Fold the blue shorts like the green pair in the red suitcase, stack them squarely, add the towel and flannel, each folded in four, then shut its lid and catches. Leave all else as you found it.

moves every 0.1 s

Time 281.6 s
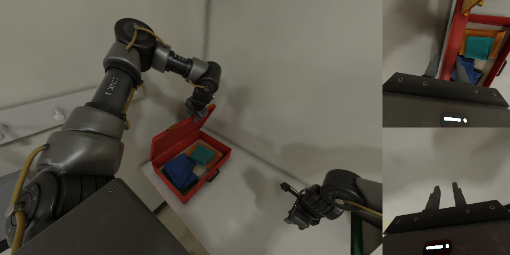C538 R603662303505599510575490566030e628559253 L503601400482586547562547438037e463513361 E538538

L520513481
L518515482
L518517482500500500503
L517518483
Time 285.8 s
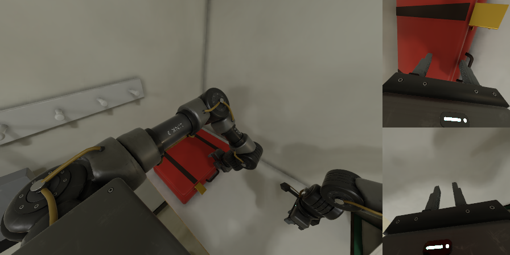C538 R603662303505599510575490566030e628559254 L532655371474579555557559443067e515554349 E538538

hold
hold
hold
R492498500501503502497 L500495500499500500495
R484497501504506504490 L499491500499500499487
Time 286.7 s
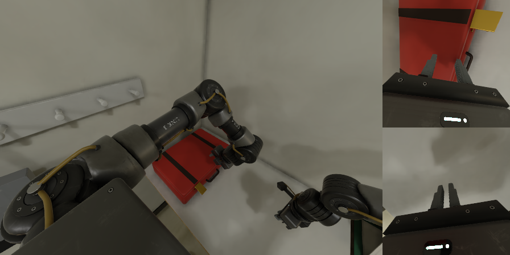C538 R592660304498598520584491554013e630562251 L532649371477582553559555441045e511548351 E538538

R461493508510513510500 L497489501497500496500
R460493509510512509494 L496491502497500497492
R459493510510511509500e494510507 L496495501496500497500
R458493511510509509500e493512508 L495497501496500497492
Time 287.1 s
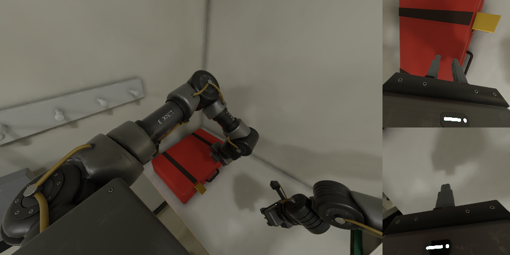C538 R574657309489593536594497535000e628567253 L530645371481585548562549438029e505542355 E538538

R457492512510503508500 L493500503495499496500
R455491513511497506500 L491501503494499495492
R453490514512494505500 L488502504493500495500
R450490515513493505500 L487503505493500494495
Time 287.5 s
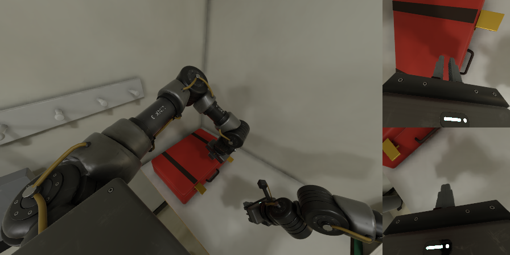C538 R556653314481585549594500535000e624573257 L527645373486590541565540435013e496541360 E538538

R449491517513493506500 L486504506493500494500e463503518
R450493518512493506500 L486504506493499494495e461509518
R453494520511493505500 L488505505493499495500e465511515
R454497521510493505500 L490507504494500495500
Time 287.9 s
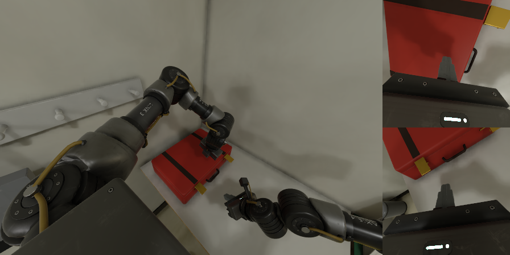C538 R538650321471575559590501543000e617583261 L522647375492594533568529433000e482543367 E538538

R456503521509493504500e477523512 L491513503495500495500e473515510
R458507521507492504500 L492519502495500495500e473524510
R466507518505493503500 L494519501496500496500
R476506513503496502500 L496514501
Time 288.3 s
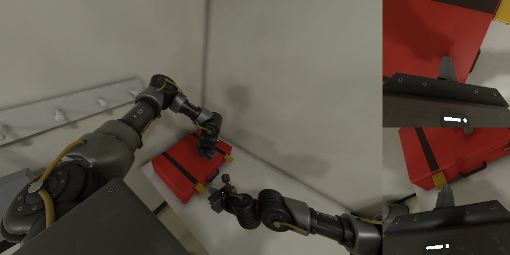C538 R519652330460566564585500553000e608591266 L519654376499597525569519430000e472551371 E538538

R489504506502498501500 L499508500499500499500
R497501501
hold
hold
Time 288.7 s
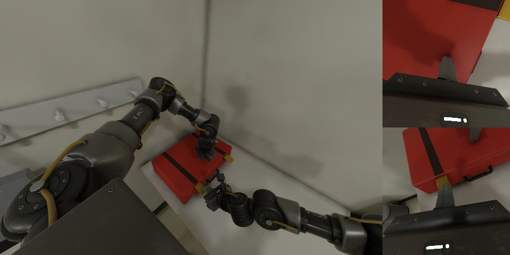C538 R516653332458564564584500554000e605593267 L518656376500597524570518430000e470553371 E538538

hold
L499501500
L500502500
L500504499
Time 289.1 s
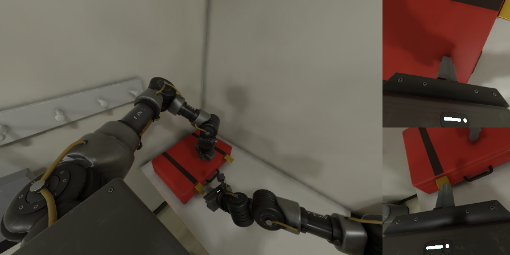C538 R516653332458564564584500554000e605593267 L518656376500597524570517430000e471553371 E538538

L501505500
L501507500
L500509500
L500510500
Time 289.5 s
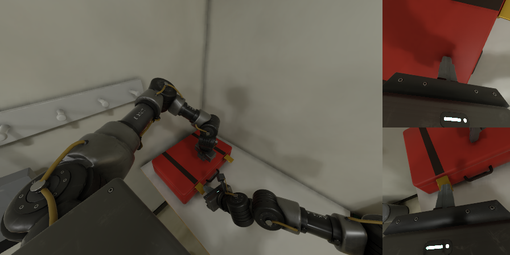C538 R516653332458564564584500554000e606593268 L519657377500597525570518430000e471554372 E538538

L500511500
hold
hold
R499503503
R498505504
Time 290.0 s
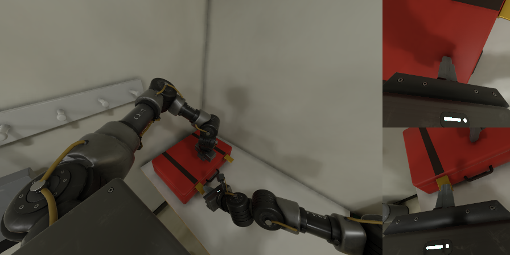C538 R516654333458564564584500554000e605594268 L519657377500597525570518430000e471554372 E538538

R496507505
R495508506
R495510505
R497510504
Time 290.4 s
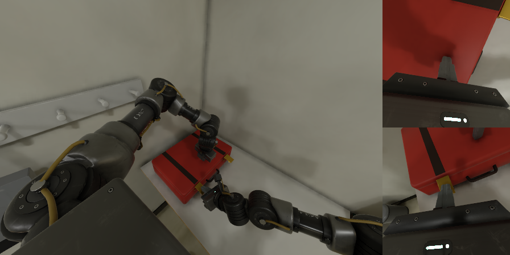C538 R514657334458564564584500555000e603596268 L519657377500597525570518430000e471554372 E538538

R499511504
R500511503
R499512503
R500512503
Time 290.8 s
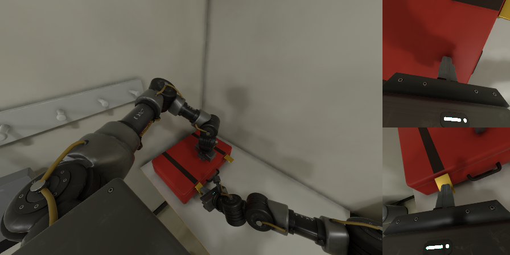C538 R513661335458564564584500554000e601599268 L518657377500597525570518430000e471554372 E538538

R499512503
R500512503
R499512503
R499512503
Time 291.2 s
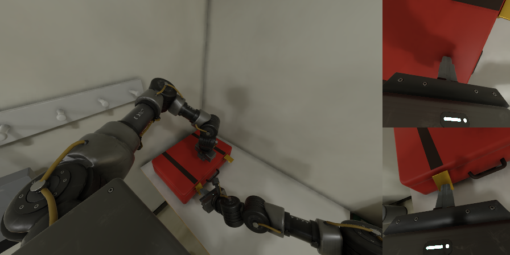C538 R513666335458564564584500554000e600601267 L519657377500597525570518430000e471554372 E538538

R498511504
R497511504
R496510505
R496508506
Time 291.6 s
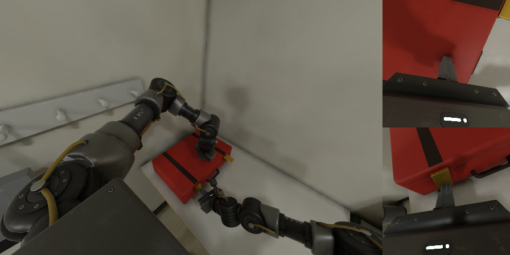C538 R511670336458564564584500555000e597604267 L518657377500597525570518430000e471554372 E538538

R496505507
R496503506
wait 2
R497500505
hold
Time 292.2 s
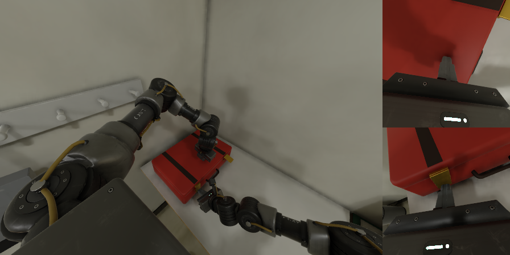C538 R510671338459565564584499554000e595605268 L518657377499597525570519431000e471554372 E538538

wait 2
R496500506
R495500507
R494500507
R493500508
R492500509
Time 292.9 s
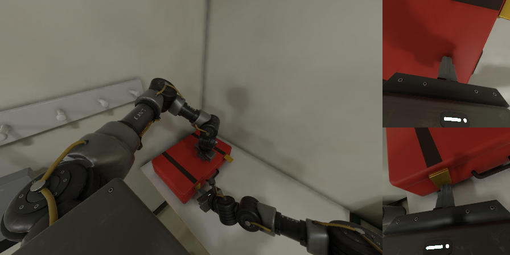C538 R510671338459565564584499554000e594605269 L518657377499597526569519431000e471554372 E538538

hold
R491499509
hold
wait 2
R490499510
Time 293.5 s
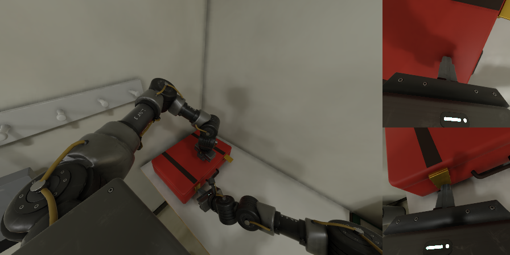C538 R510671338460565564584499554000e594605269 L518657378499597526569519431000e471554373 E538538

R489499511 L501512499
R489500511
R489499511
R489499511 L501513499
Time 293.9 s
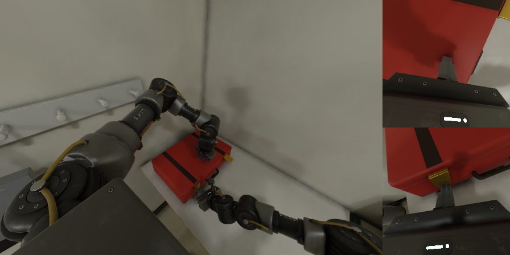C538 R509672339460566564584499554000e593605270 L518656378499597526569519431000e471554372 E538538

R489499511
R489499511 L501514499
hold
R488498512
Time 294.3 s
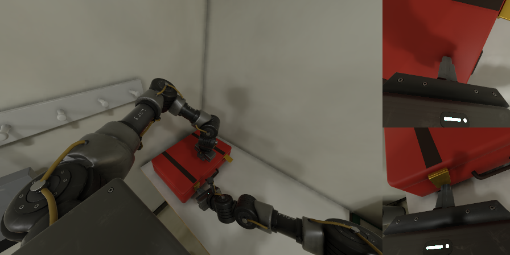C538 R509672340460566564584499554000e592605270 L518657378499596526569520431000e471554373 E538538

hold
hold
hold
hold
hold
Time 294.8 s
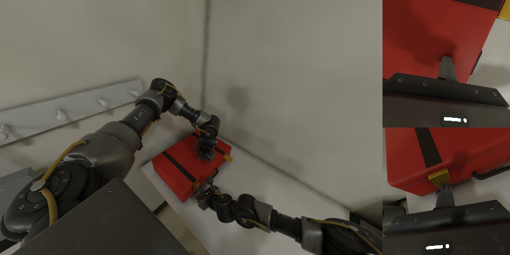C538 R509672340460566564584499554000e592605270 L518657378499596526569520431000e471554373 E538538

hold
R496498504
R503497497
R513497490
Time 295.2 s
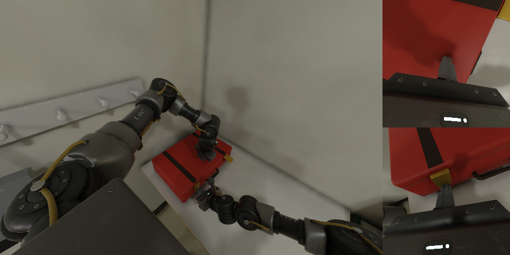C538 R510671338459565564584500554000e595605269 L519657377500597526570519431000e472554372 E538538

R523494484
R529487488500502501500
R532481497500503501500 L501514499
R531480506500503500500
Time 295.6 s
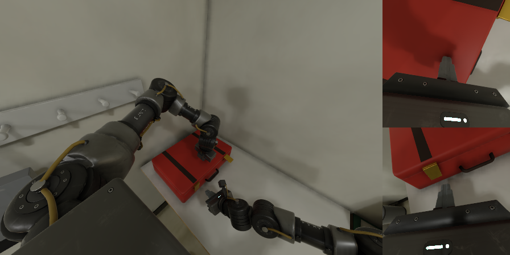C538 R520666334460564565585500552000e605601264 L518657377499597526569519431000e472554372 E538538

R530482512500504500500
R529484516501505501500
R530485519501505501500
R530486522501505501500 L501514499
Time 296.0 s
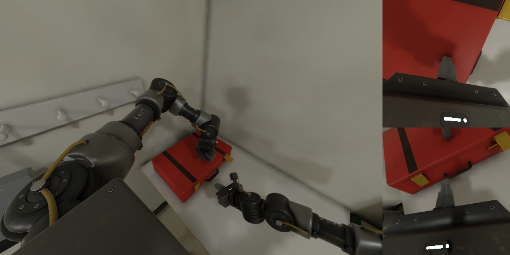C538 R533657339464563569588500547000e612595262 L519657377499597526569519431000e472554372 E538538

R531487525501505501500
R531490526501505501500e508488500
R531492527502505501500e507488501
R529496527502505501500e504492501
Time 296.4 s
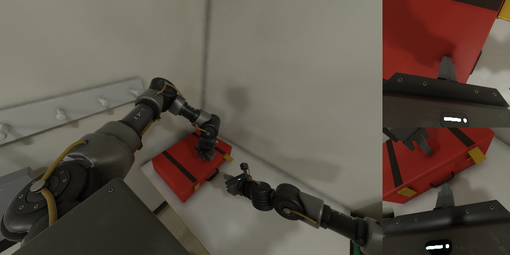C538 R545652349468561573592500540000e615590261 L519656377499597526570519431000e472553372 E538538

R528498528501506501500e500498501
R525500530501505500500e496499504
R522502531501505500500
R520501533501505500500
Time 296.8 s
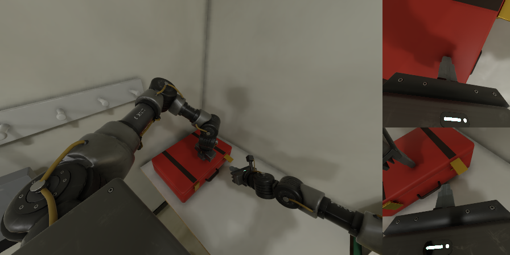C538 R555652360473559576594500533000e614589263 L519656377499597526570519431000e472553372 E538538

R518501534501505501500
R517501536501504501500
R515502536501504501500
R512502531501504500500
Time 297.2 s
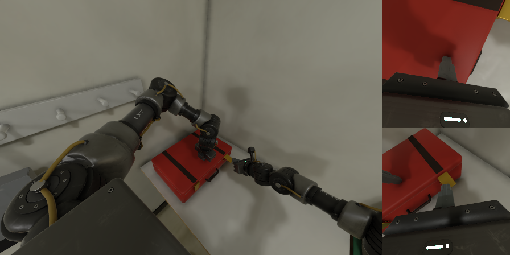C538 R561652374477558578596500528000e608589268 L519656377499597526570519431000e472553372 E538538

R508502523501503500500
R505501513
hold
hold
hold
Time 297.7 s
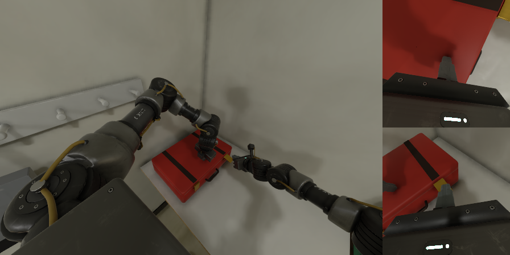C538 R563652378479557579597500526000e605589271 L519656377499597526570519431000e472553372 E538538

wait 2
R501503502
R502504503
R502504504
hold
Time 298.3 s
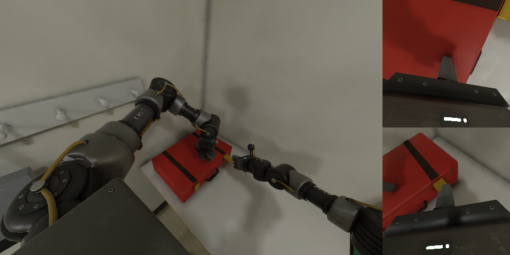C538 R563652378479557579597500526000e604590271 L519656377499597526570519431000e472553372 E538538

R501503503
hold
hold
R500504503
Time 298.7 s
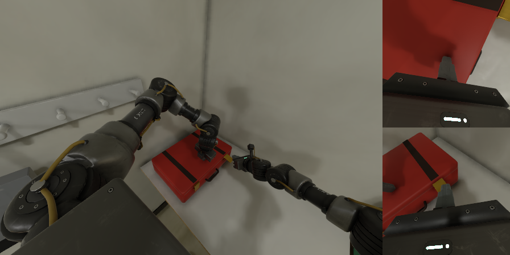C538 R563652378479557579597500526000e604590271 L519656377499597526570519431000e472553372 E538538

R498506505
R497508506
R497510507
R497512506
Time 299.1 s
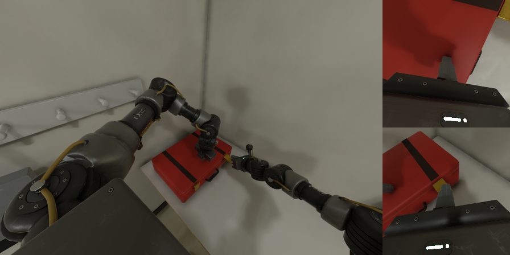C538 R562655380479557579597500526000e601591272 L519656377499597526570519431000e472553372 E538538

R498512506
R499512504
R499512503
R501514503
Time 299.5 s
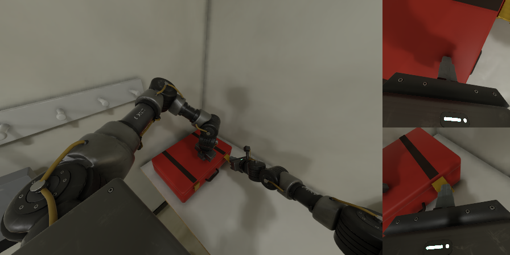C538 R561659381479557579597500526000e598594273 L519656377499597526570519431000e472553372 E538538

R501514503
R501514503
R499513503
R500514502
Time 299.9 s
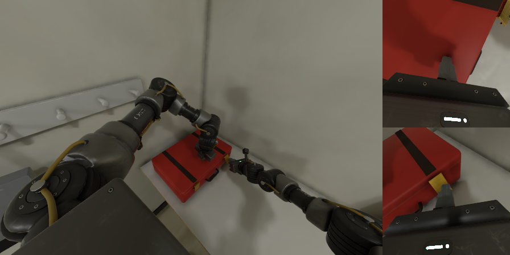C538 R560664381479557579597500526000e595597273 L519656377499597526570519431000e472553372 E538538

R500514503
R500513503
R499513504
R498513504
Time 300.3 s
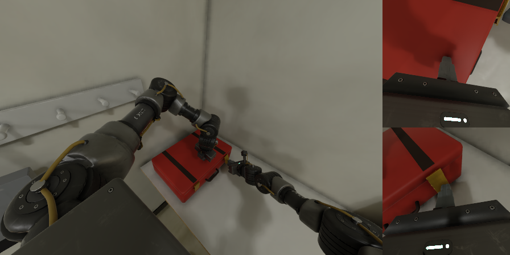C538 R560668382479557579597500526000e591600274 L519656377499597526570519431000e472553372 E538538

R498512505
R497509506
R495508507
R495506507
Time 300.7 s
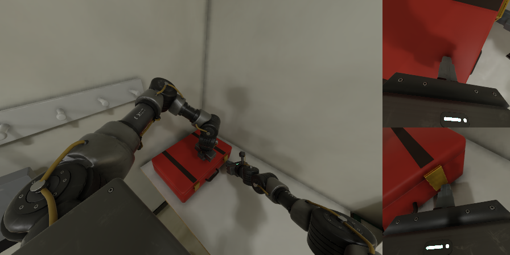C538 R558672383479557579597500526000e586602275 L519656377499597526570519431000e472553372 E538538

R496505507
R497505506
hold
hold
R497505505
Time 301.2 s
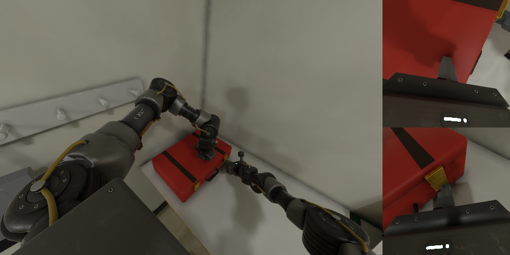C538 R558672385479557579597500526000e584602276 L518656378499597526570519431000e472553372 E538538

R497505506
R496505507
R495504508
R494503508
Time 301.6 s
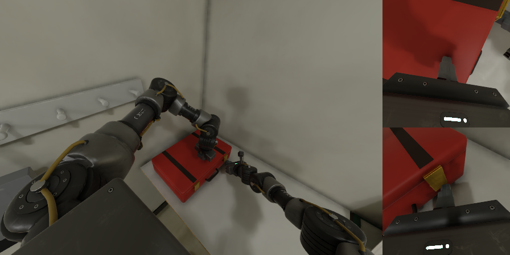C538 R558673385479557579597500526000e582602276 L518656378499597526569519431000e472553372 E538538

R493502508
R492501508
R492501508
R490500509
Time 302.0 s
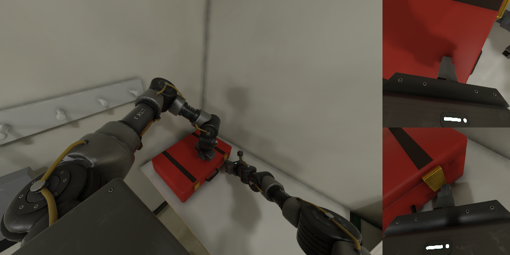C538 R557673386480558579597499525000e580602277 L518656378499597526569520431000e471553372 E538538

R489500509
hold
R487499509
hold
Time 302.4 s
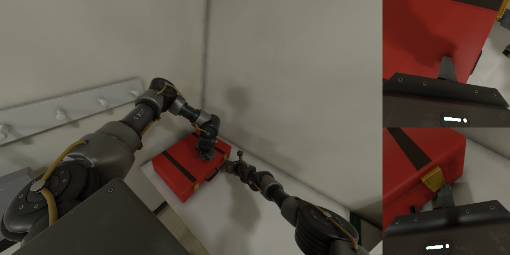C538 R558673386481558579597499524000e579602278 L518656378499596526569520431000e471553373 E538538

hold
hold
R489499506 L501511499
R491499503 L501508499
R496500500 L501503499
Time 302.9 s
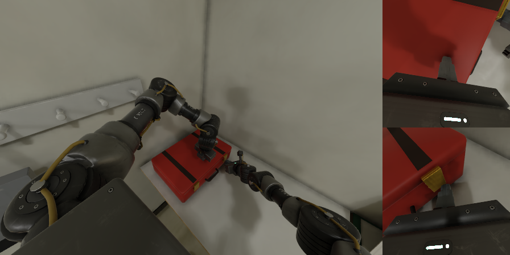C538 R557673385480558579597499525000e581602277 L518656377499597526569519431000e471553372 E538538

R499499496 L501498499
R502499492 L501493499
R504498489 L501489498
R508497487 L501488497
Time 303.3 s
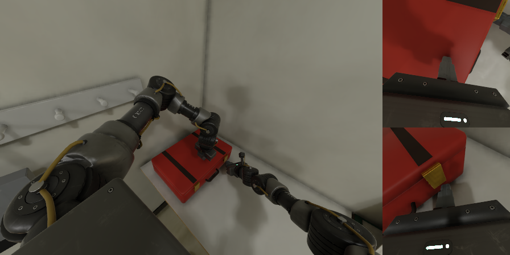C538 R559673381479558579597500526000e587602273 L518654376500597524570518430000e470551371 E538538

R508496486 L503489497
R506497489 L504492498
R504497493 L503494499
hold
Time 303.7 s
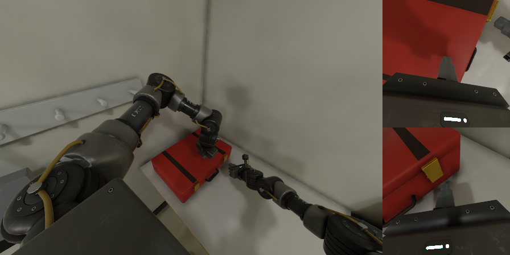C538 R561671377479557579597500526000e594601270 L519650375500597524570517430000e470549371 E538538

R498499499 L498499500
hold
hold
hold
hold
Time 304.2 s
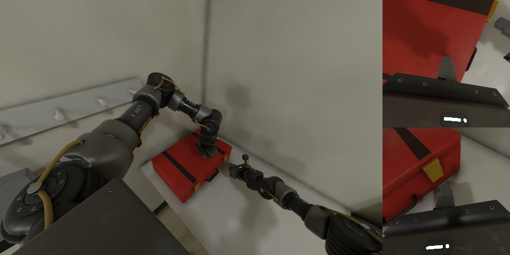C538 R561671377479557579597500526000e594601270 L519650375500597524570517430000e470549371 E538538

hold
R500499498
R499499498
R500499498
hold
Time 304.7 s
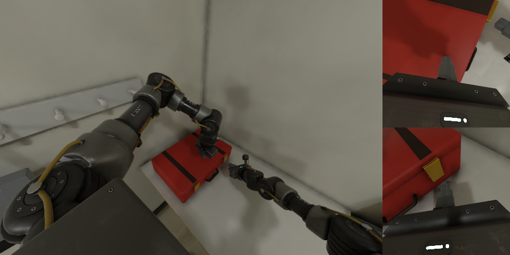C538 R560671377479557579597500526000e595601269 L519650375500597524570517430000e470549371 E538538

hold
hold
R502497492499500499511 L501493498500499500511
R505493482497500499530 L502486495499498499530
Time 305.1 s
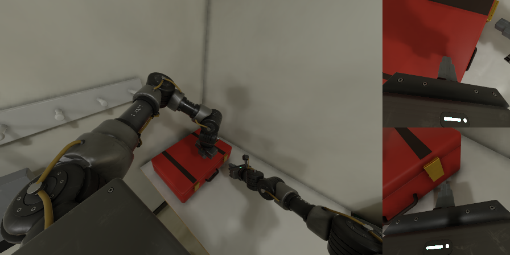C538 R561670375479558579597500526000e597601268 L519649375500597524570517431000e470548371 E538538

R509488472495500499500 L505477491499496499500
R511486465494500499540 L505474489499495499540
R511484463494500498529 L506474487499495499538e504480496
R511484462493500498523 L505478487499496498531
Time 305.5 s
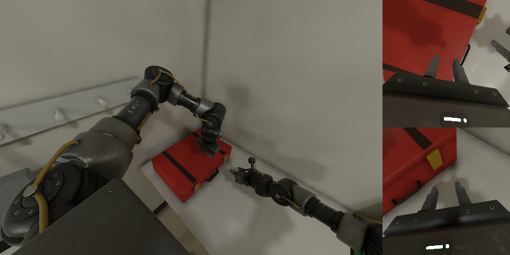C538 R564665363480564574597500526049e610595262 L521639371500597523574515435041e470542370 E538538

R511483463492500498500 L506482486499496498500
R513484463492500498507e526475486 L506485485498495498510
R513484463492500498500 L507488483498495499500
R513483463491500498508 L508489482499495499508
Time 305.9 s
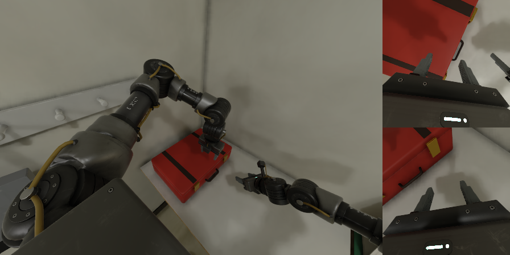C538 R569658348482572567597500526065e621586256 L524633365501598521579512439065e472537368 E538538

R513483463491499498500 L508490480499495498500
R513482463491499498507 L508491480499495498507
R513483462491500498500 L508492480498496498500e512488493
R512482463491500497508 L508492480498496498508e513483491
